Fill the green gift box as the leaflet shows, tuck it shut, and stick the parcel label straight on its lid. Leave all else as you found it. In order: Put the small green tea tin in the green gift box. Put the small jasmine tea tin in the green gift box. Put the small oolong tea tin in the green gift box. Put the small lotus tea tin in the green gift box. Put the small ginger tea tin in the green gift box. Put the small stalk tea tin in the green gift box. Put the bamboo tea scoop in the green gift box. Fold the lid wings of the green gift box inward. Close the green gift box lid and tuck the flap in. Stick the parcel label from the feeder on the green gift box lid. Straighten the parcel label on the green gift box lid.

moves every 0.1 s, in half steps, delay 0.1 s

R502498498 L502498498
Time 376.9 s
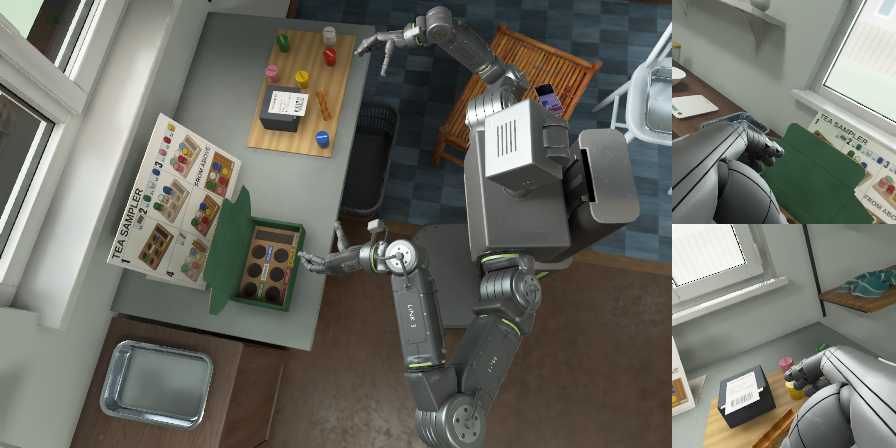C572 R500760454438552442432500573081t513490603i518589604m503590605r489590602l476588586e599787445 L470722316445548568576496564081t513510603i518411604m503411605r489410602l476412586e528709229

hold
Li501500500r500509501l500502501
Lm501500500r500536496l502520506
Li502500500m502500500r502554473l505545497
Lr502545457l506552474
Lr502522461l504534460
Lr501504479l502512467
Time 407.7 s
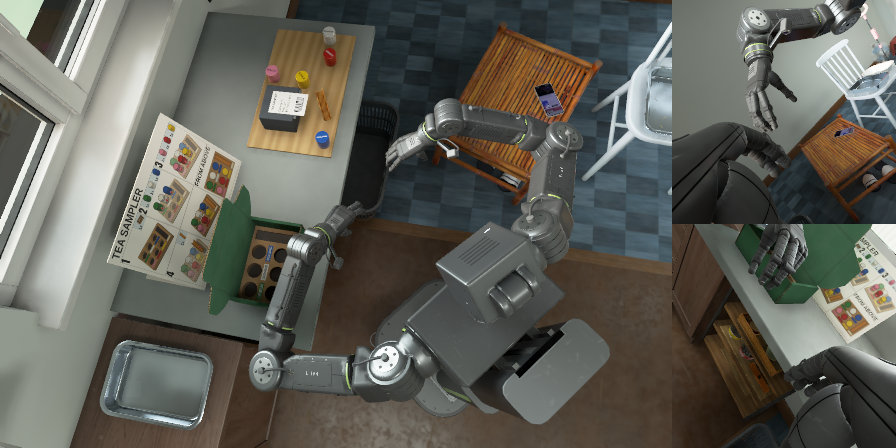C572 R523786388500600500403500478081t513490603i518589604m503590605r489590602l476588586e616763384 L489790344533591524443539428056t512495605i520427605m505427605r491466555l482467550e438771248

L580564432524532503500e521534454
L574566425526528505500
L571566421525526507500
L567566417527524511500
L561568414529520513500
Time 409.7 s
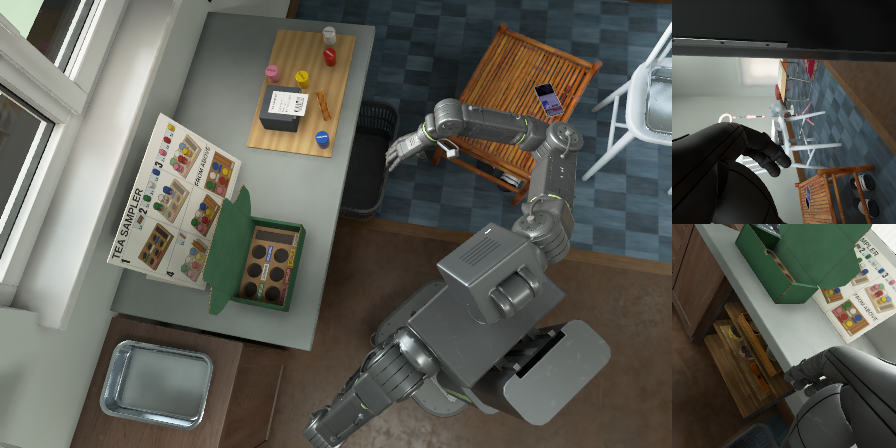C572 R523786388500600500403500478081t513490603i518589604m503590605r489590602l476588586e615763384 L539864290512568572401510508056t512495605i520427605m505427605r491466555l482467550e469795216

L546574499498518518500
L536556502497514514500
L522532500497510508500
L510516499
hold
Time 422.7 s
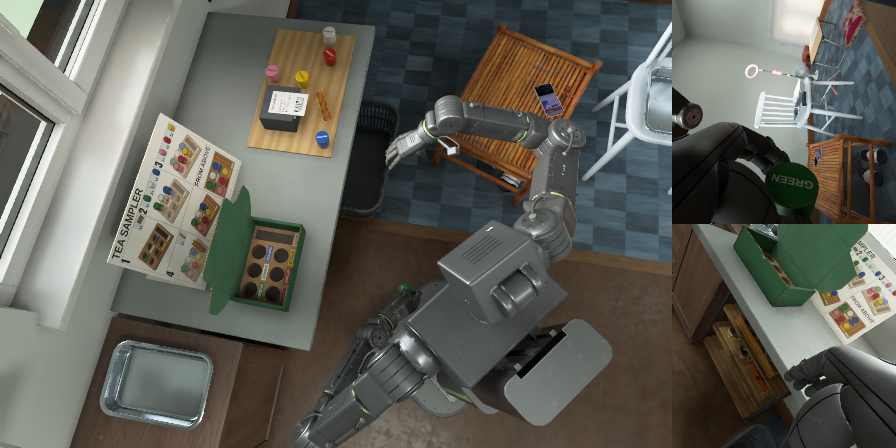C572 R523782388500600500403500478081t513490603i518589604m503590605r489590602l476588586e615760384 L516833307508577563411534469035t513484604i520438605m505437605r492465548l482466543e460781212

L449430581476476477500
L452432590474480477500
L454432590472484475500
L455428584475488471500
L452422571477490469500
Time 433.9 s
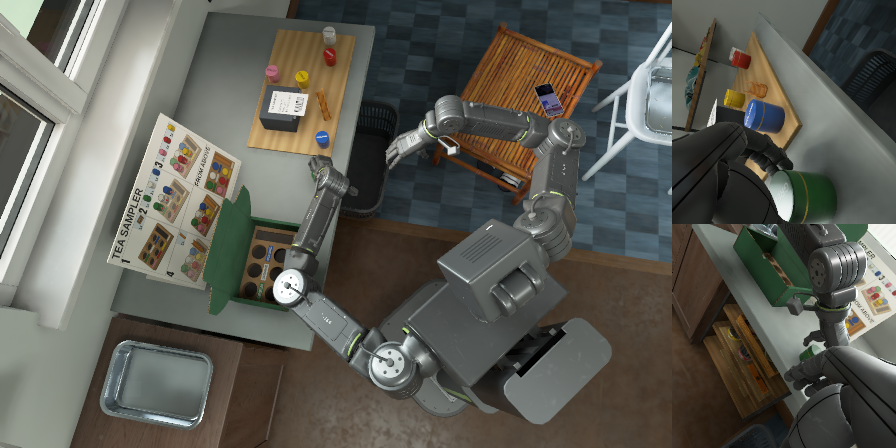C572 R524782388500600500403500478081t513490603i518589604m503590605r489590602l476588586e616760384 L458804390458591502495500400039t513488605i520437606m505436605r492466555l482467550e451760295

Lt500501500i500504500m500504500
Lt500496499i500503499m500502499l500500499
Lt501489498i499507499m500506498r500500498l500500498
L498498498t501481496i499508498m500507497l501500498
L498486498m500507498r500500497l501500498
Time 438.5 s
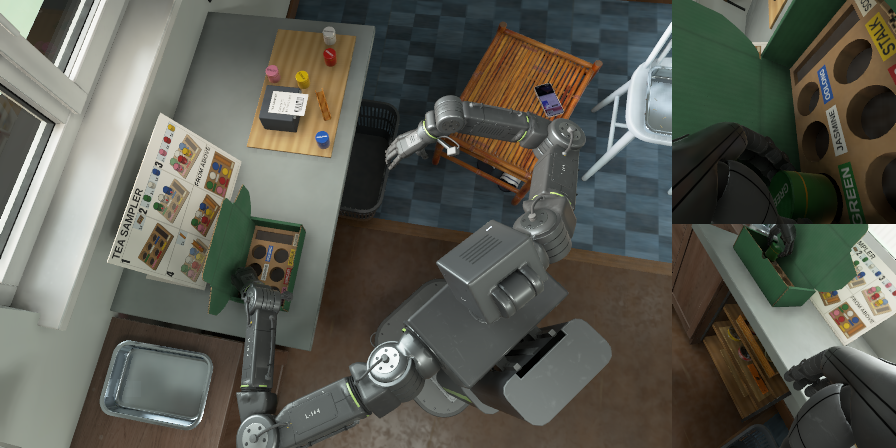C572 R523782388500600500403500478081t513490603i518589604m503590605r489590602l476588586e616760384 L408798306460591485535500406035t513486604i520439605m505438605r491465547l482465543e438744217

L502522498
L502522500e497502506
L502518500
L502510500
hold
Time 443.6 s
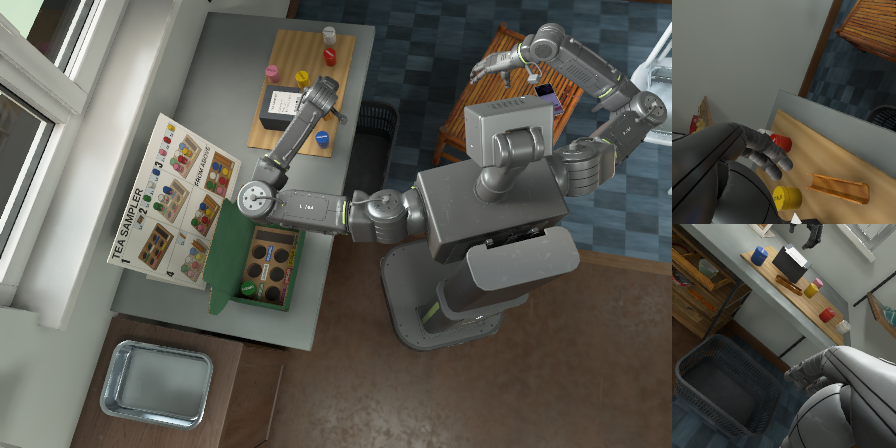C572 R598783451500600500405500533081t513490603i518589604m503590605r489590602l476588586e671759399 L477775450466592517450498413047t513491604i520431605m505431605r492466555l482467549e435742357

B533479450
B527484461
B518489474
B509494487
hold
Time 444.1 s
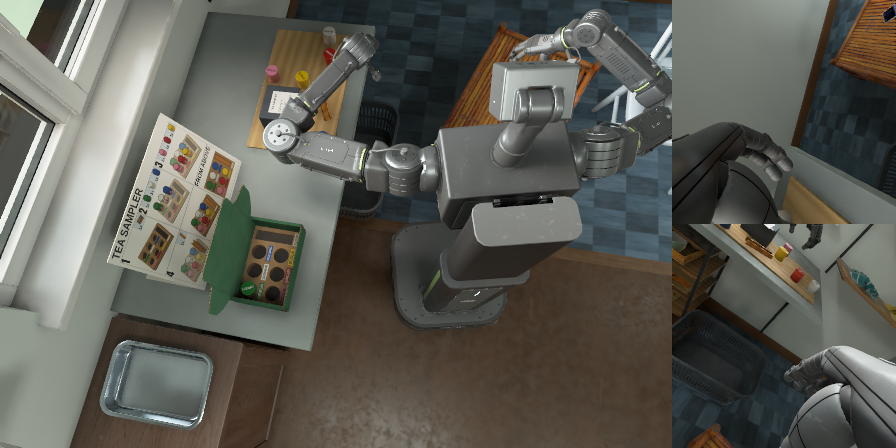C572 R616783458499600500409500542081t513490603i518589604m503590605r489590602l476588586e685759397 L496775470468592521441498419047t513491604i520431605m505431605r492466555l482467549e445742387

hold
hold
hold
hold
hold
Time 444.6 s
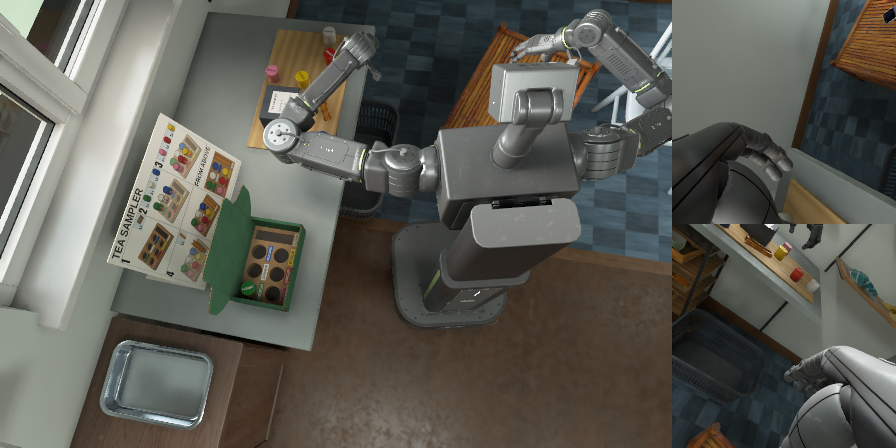C572 R615782458500600500409500542081t513490603i518589604m503590605r489590602l476588586e685760398 L495775470468592521442498419047t513491604i520431605m505431605r492466555l482467549e445742387

hold
hold
hold
hold
L482494534t500503500i500497500m500496500
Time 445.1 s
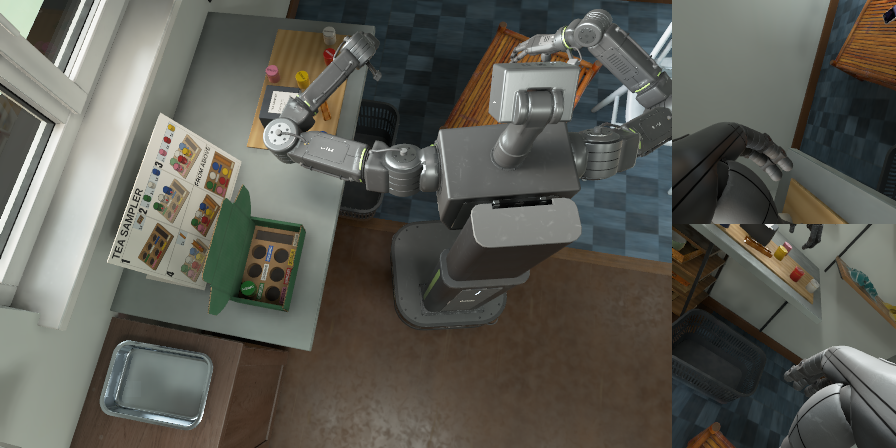C572 R615782458500600500409500542081t513490603i518589604m503590605r489590602l476588586e685760398 L495774470468592521442498419047t513491604i520431605m505431605r492466555l482467549e445742387

L464490571502502500500t500504500i500495500m500495500
L452490597502504500500i500496500m500496500
L449492603502506502500
L447494603504506502500
L445496603
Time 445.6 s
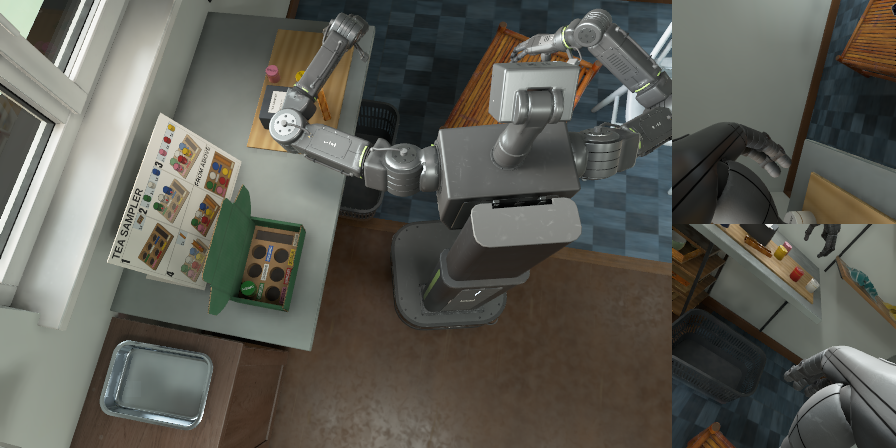C572 R615782458500600500409500542081t513490603i518589604m503590605r489590602l476588586e685760398 L484773491468592523439498421055t513494604i520427605m505427605r492466555l482467549e450744397

L443502601506504503500
L441508598506504503500
L442520596506506503500
L442532590506506503500
L450546575
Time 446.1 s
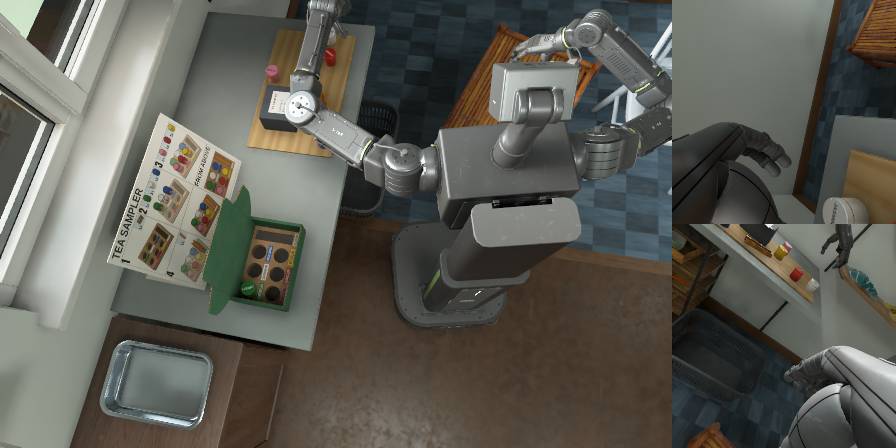C572 R615782458500600500409500542081t513490603i518589604m503590605r489590602l476588586e685760398 L471777513469591526436500424056t513494604i520427605m505427605r492466555l482467549e461746410

L460556556
L474558534504502504500
L486552517
L493534505
hold
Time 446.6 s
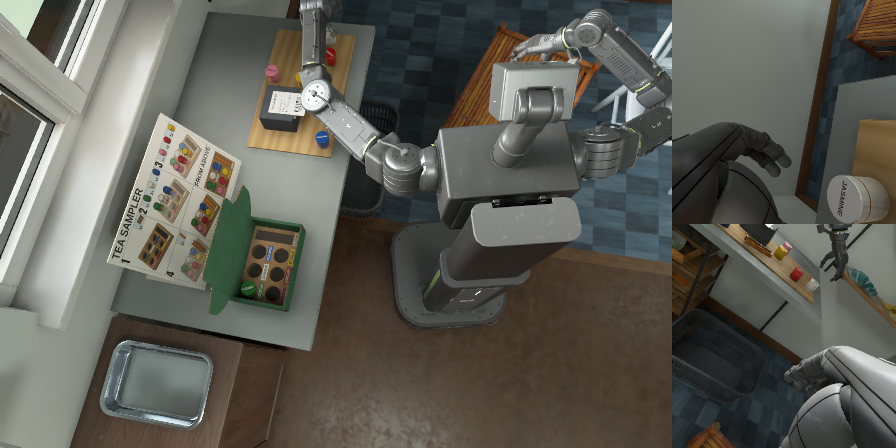C572 R615782458500600500409500542081t513490603i518589604m503590605r489590602l476588586e685759398 L467787519468591527435500424056t513494604i520427605m505427605r492466555l482467549e469749417

hold
hold
hold
L499522492
L497546486500500498500
L499560486e499522494
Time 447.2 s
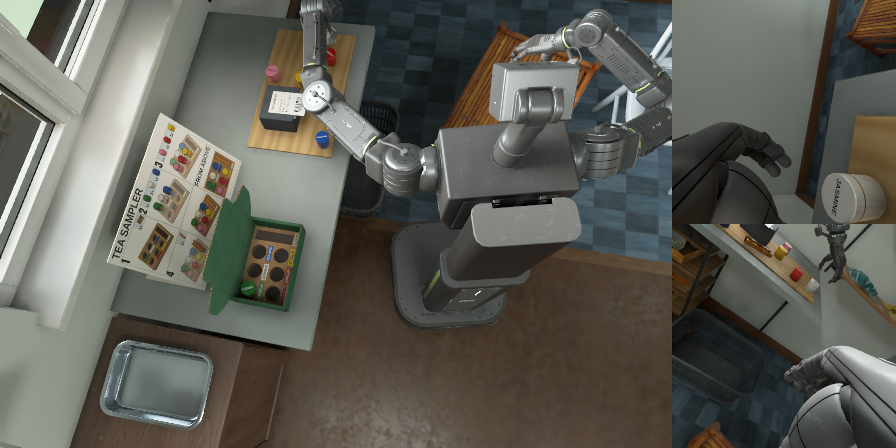C572 R615782458500600500409500542081t513490603i518589604m503590605r489590602l476588586e685759398 L467790519468591527435500424056t513494604i520427605m505427605r492466555l482467549e468751416

L499556490
L500544496
L500532496
L502518498
hold
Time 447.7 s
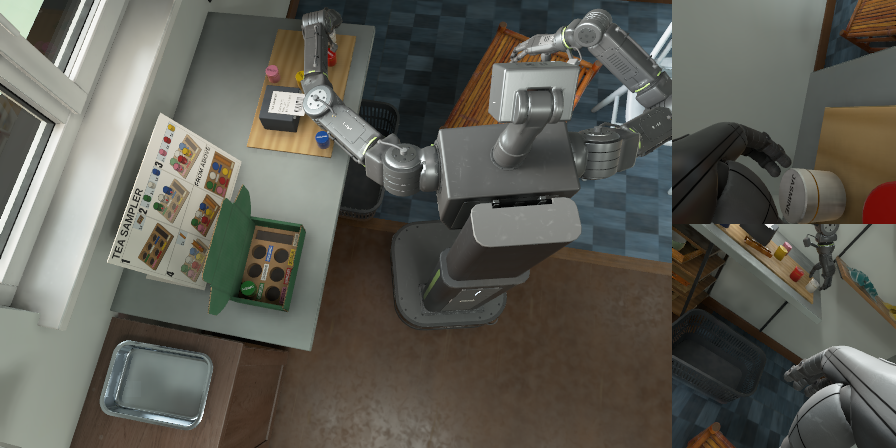C572 R615782458500600500409500542081t513490603i518589604m503590605r489590602l476588586e685760398 L466801518468591527435500424056t513494604i520427605m505427605r492466555l482467549e469754416

hold
L500498496
hold
hold
L500500498
L500502498
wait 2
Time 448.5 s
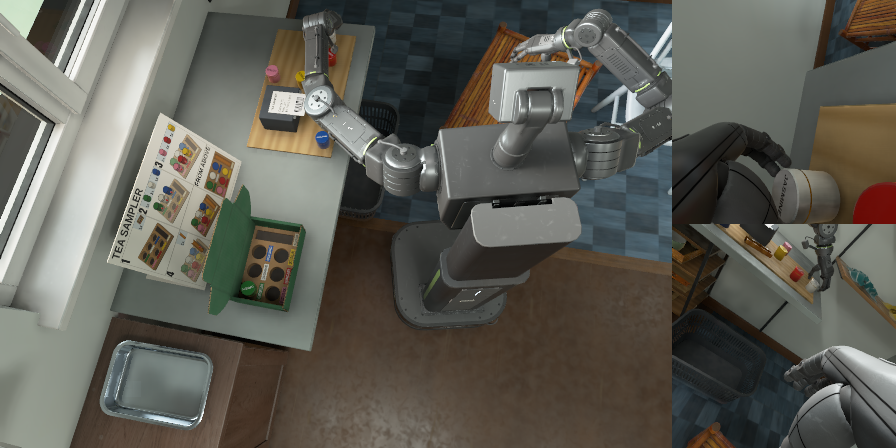C572 R615782458500600500409500542081t513490603i518589604m503590605r489590602l476588586e685760398 L467802518468591528435500424056t513494604i520427605m505427605r492466555l482467549e469755416

hold
Lt500497500i500504500m500503500
Lt500491500i500509500m500508500
Lt500488500i500513500m500512500
Lt500498500i500501500m500501500
Lt500493499i499503500m500503499
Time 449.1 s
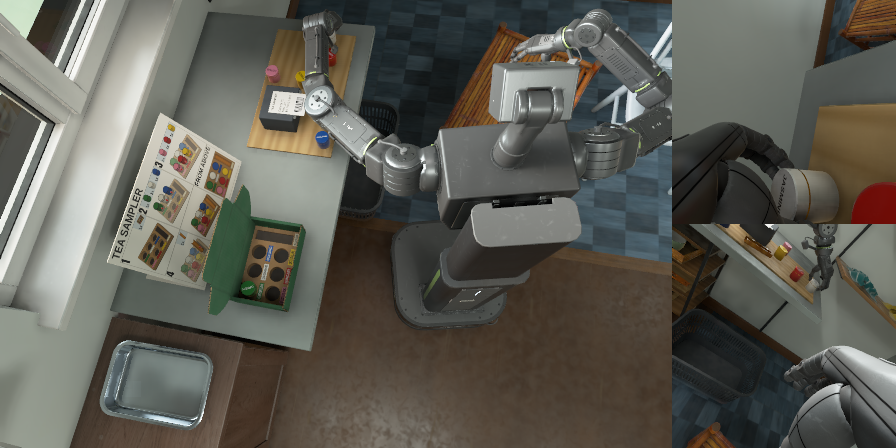C572 R615782458500600500409500542081t513490603i518589604m503590605r489590602l476588586e685760398 L467802518468591528435500424041t513487604i520434605m505434605r492466555l482467549e469755416

Lt501487498i499505499m500504499r500500498l501500498
L500496496t501481496i499510499m500509498
L500486496t501484497r500500498
L500472496t501483496i499511498m500509498r500500498l500500498
L501452494502498500500i499511498r500500498
L501438490502496500500r500500498l500500498
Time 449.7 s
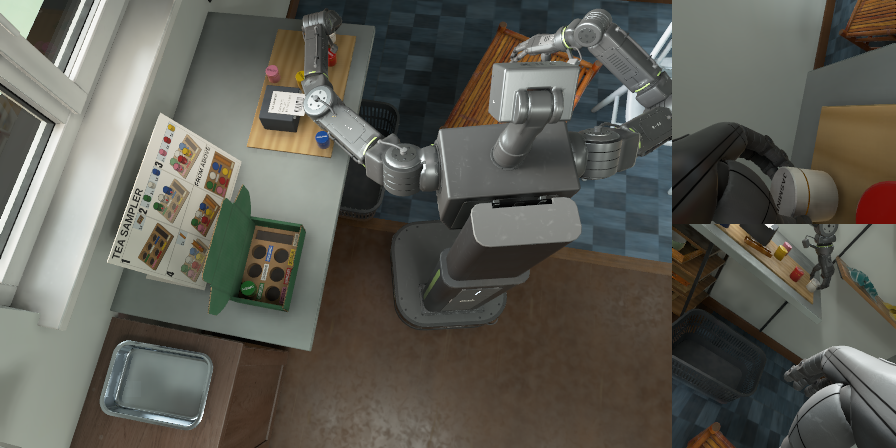C572 R615782458500600500409500542081t513490603i518589604m503590605r489590602l476588586e685760398 L466798518468591528435500424035t513484604i520436605m506436605r492466552l482467546e468753415

L497426474506492501500r500500498l500499498
L495420455510486501500
L491420435516480502500r500500498l500499498
L492422423518476500500
L494422419520476500500r500499498l500499498
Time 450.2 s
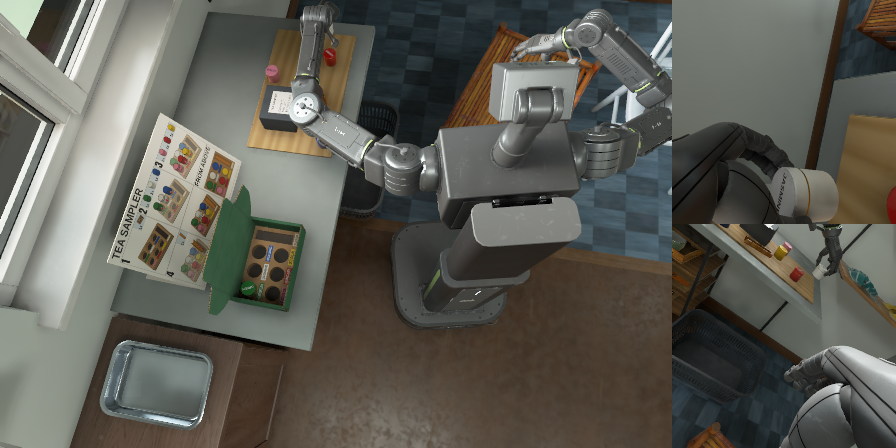C572 R615782458500600500409500542081t513490603i518589604m503590605r489590602l476588586e685760398 L465782508464588531444507417035t513484604i520436605m506436605r492466549l482465544e455748403

L496422425518478500500
L497444449512484499500
hold
Lt502483496r500499499
L500498498
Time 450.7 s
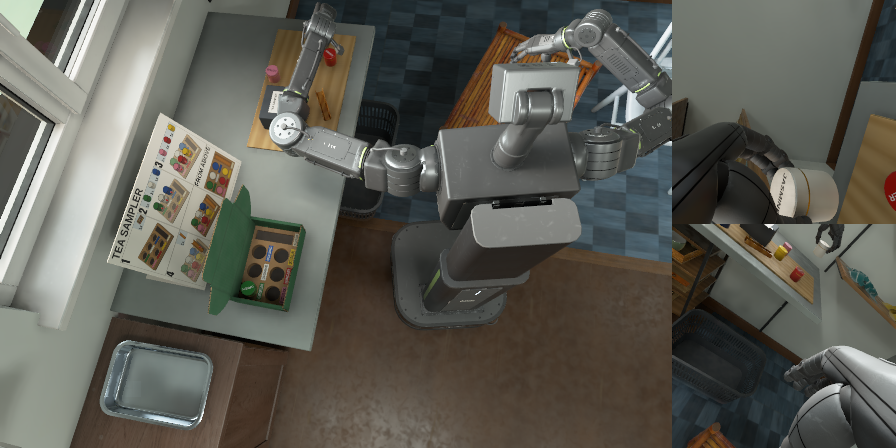C572 R615782458500600500409500542081t513490603i518589604m503590605r489590602l476588586e685760398 L464771498460585535453514413035t513484604i520436605m506436605r492465548l482465543e449745393

hold
hold
B497499506
B491496516
B483493528
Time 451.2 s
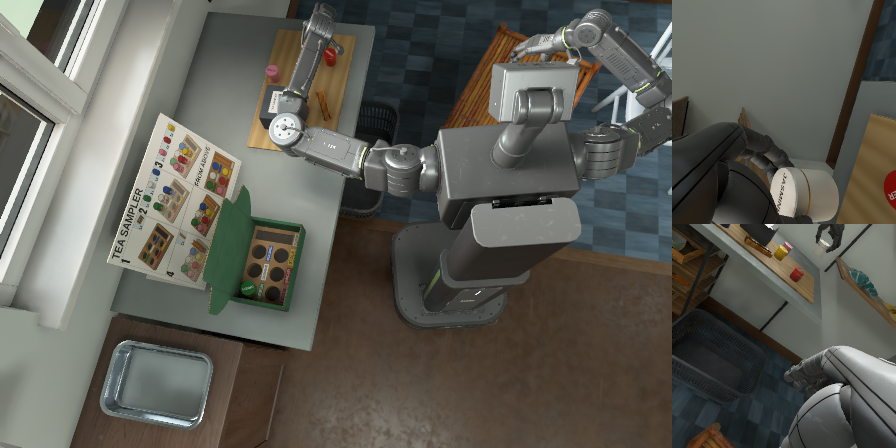C572 R613783458500600500409500540081t513490603i518589604m503590605r489590602l476588586e685760399 L462772495459585533455514412035t513484604i520436605m506437605r492464547l482465542e448745388

L503494492 B477491540
B472489550
B467486558
B463484566
B460482572
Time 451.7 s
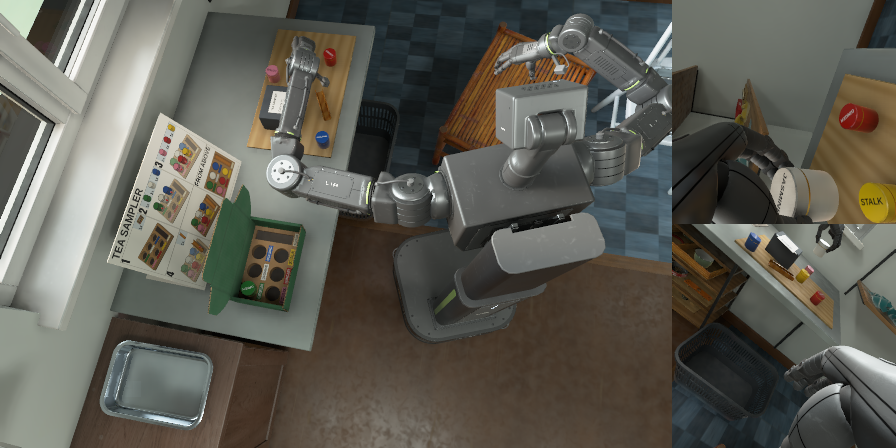C572 R600782450500600500403500525081t513490603i518589604m503590605r489590602l476588586e680760404 L444771461454585526471514405035t513484604i520436605m506437605r492464547l482465542e450745348

B458481575
B456481577
B456481578
B457481577
B460482573
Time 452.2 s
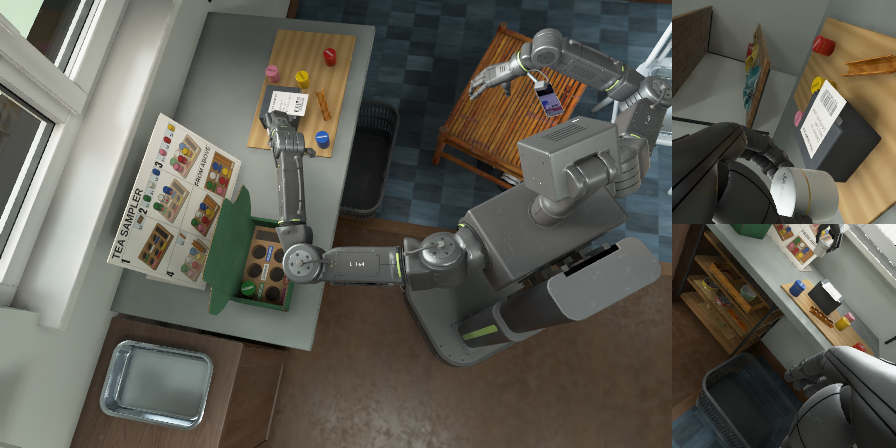C572 R581782432500600500400500496081t513490603i518589604m503590605r489590602l476588586e670760411 L429771398449585513499514401035t513484604i520436605m506437605r492464547l482465542e466745292

B463483567
B466485560
B470488552
B476490542
B483493531
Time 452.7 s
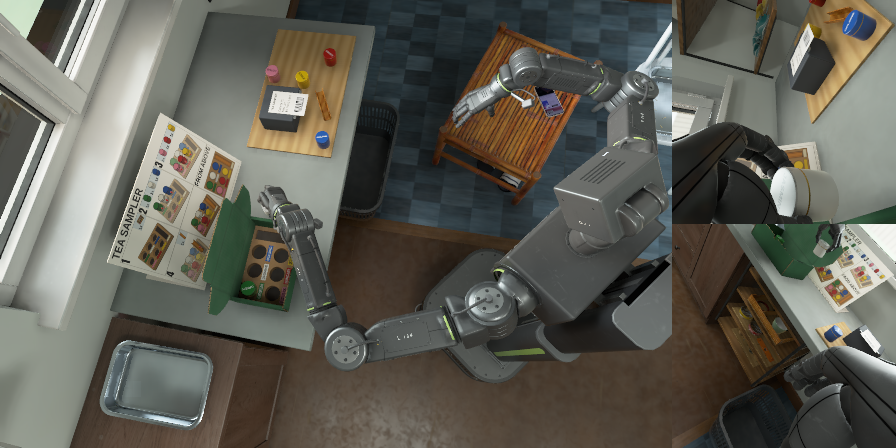C572 R571782414500600500404500473081t513490603i518589604m503590605r489590602l476588586e662760415 L430771347447585501521514403035t513484604i520436605m506437605r492464547l482465542e488745255

B489496520
hold
hold
hold
hold
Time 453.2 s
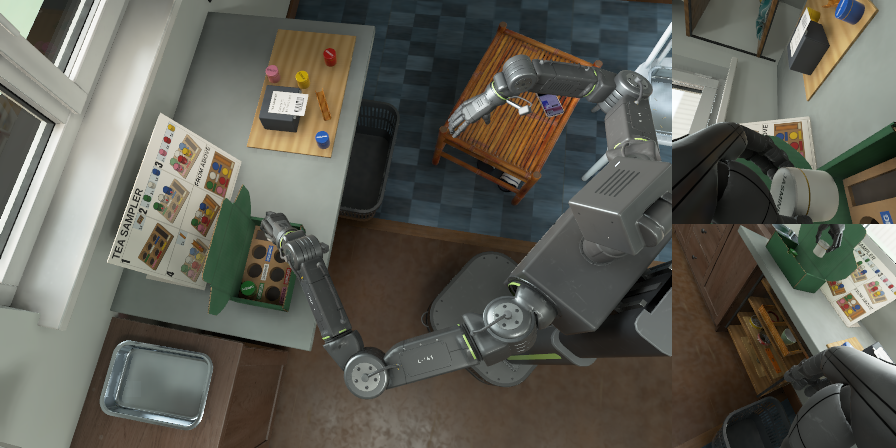C572 R568782411500600500405500469081t513490603i518589604m503590605r489590602l476588586e661760415 L431771337447585498526514404035t513484604i520436605m506437605r492464547l482465542e492745249

hold
L483518472496498496500
L459540449495494491500
L441556433491492489500
L435558431491490487500
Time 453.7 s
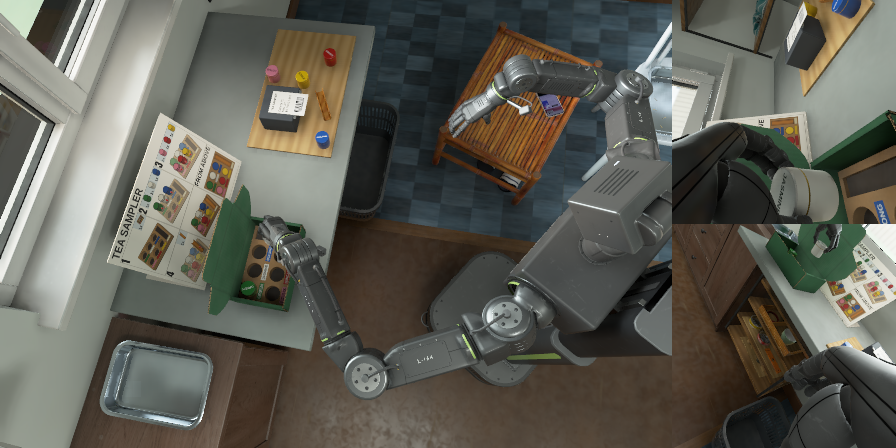C572 R569782411500600500405500469081t513490603i518589604m503590605r489590602l476588586e661760415 L425777330451587494529510405035t513484604i520436605m506437605r492464547l482465542e493746248

L440554439489490487500
L447548448491490487500
L460542462493492491500
L473536473495494493500
L486522484
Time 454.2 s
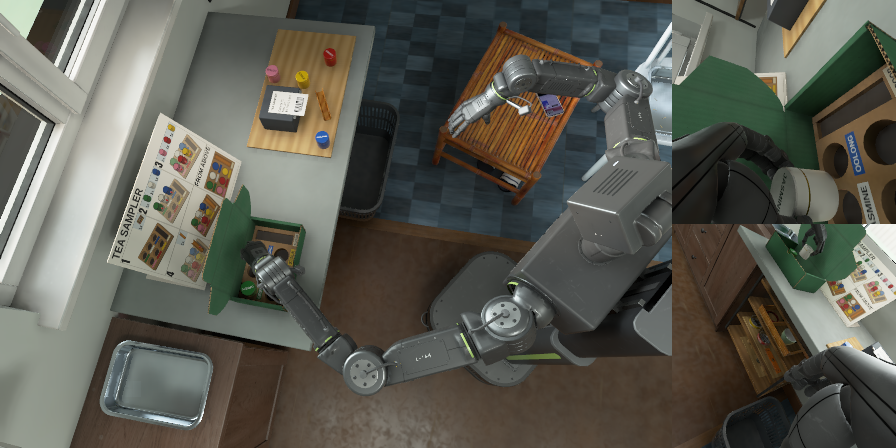C572 R568782411500600500405500469081t513490603i518589604m503590605r489590602l476588586e661760415 L415787320459590486535502406035t513484604i520436605m506437605r492464547l482465542e492748251

hold
hold
L502498498
hold
L500500500
L494510501
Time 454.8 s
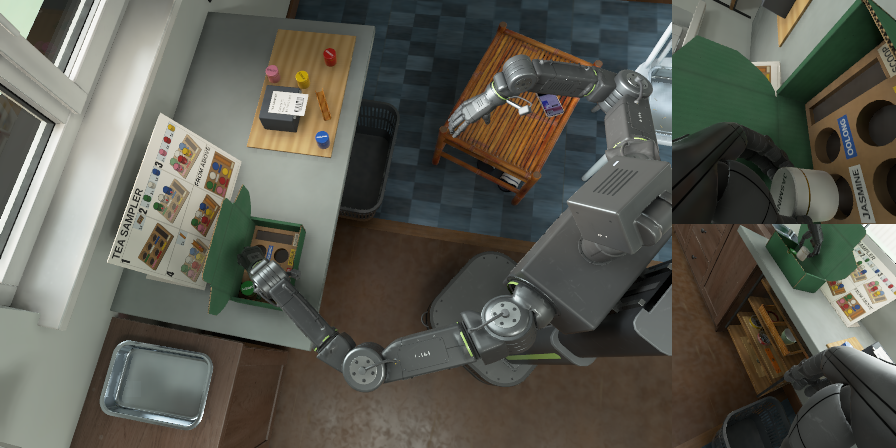C572 R569782411500600500405500469081t513490603i518589604m503590605r489590602l476588586e661760415 L413790318460591485536500407035t513484604i520436605m506437605r492464547l482465542e492748252

L486520503498500500500
L484530502
L486532503
L492526501
L498518500
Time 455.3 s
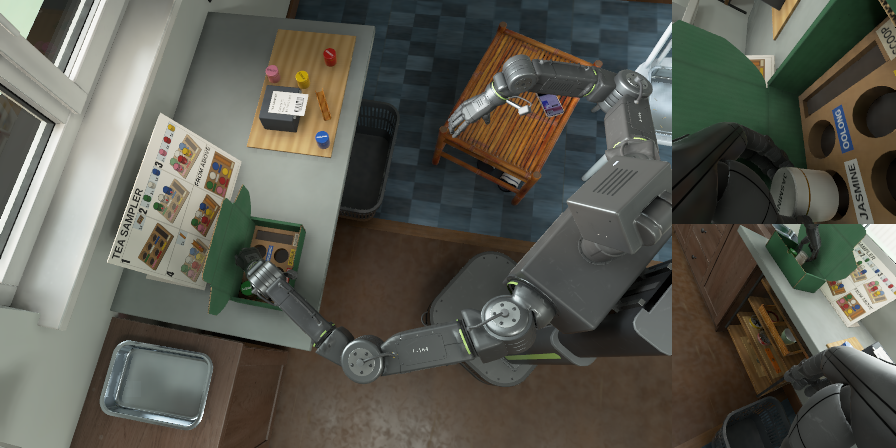C572 R568782411500600500405500469081t513490603i518589604m503590605r489590602l476588586e661760415 L410796319461591484536499407035t513484604i520436605m506437605r492464547l482465542e491751256

L502514498
L502516498
L502520500
L502522500
L504520500
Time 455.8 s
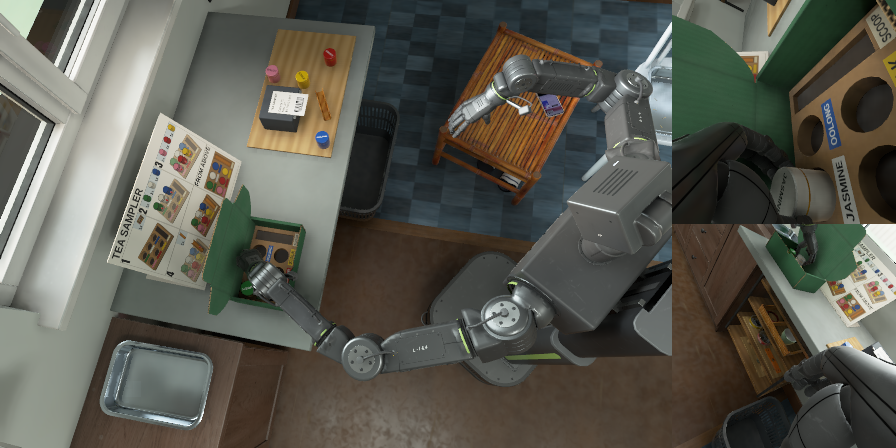C572 R568782411500600500405500469081t513490603i518589604m503590605r489590602l476588586e661760415 L410801319461591484536499407035t513484604i520436605m506437605r492464547l482465542e492753257

L502516500
L502510498
hold
hold
hold
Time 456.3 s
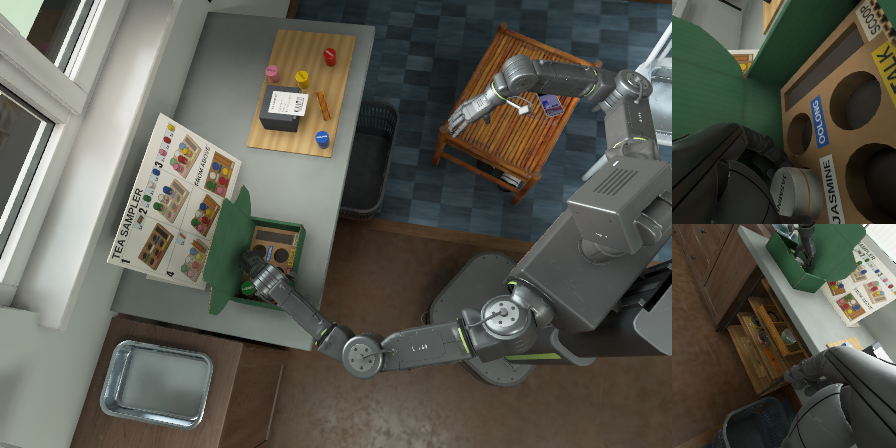C572 R569782411500600500405500469081t513490603i518589604m503590605r489590602l476588586e661760415 L410803319460590484536500407036t513484604i520436605m505437605r492464547l482465542e492754258

hold
Lt501487498i499508499m499506499
Lt500496500i500503500m500502500
Lt500501500i500499500m500499500
Lt500501500
Lt500501500i500498500m500498500
Lt500502500i500498500m500497500
Lt500504500i500496500m500496500
Lt500503500i500496500m500497500
hold
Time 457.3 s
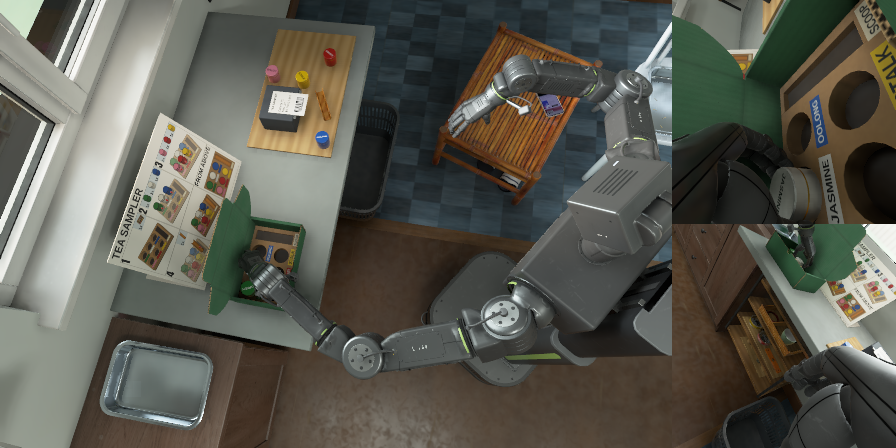C572 R569782411500600500405500469081t513490603i518589604m503590605r489590602l476588586e661760415 L410803319460590484536500407046t513489604i520431605m505432605r492464547l482465542e492754258

Li500499500
L502496500
L502484500
L504470500t500501500i500501500r500500501l500500501
L512454503500502500500r500501504l501503503
L521442510r500501503l500501504
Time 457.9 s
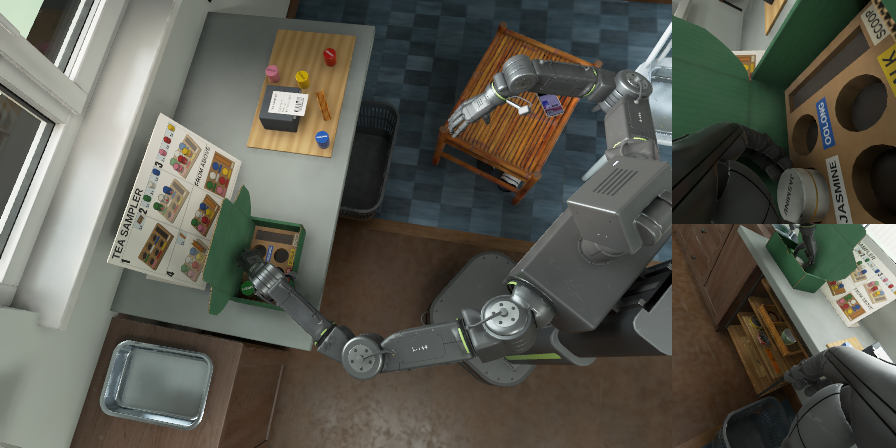C572 R568782411500600500405500469081t513490603i518589604m503590605r489590602l476588586e661760415 L411797319460590484536500407047t513490605i520431605m505431605r492465549l482466544e492752257

L536430520500506500500r500501505l500502505e498472482
L549424529500508500500e498468480
L562422539500512502500r499500503l501501503
L566430543500512502500r500500502
L549452531
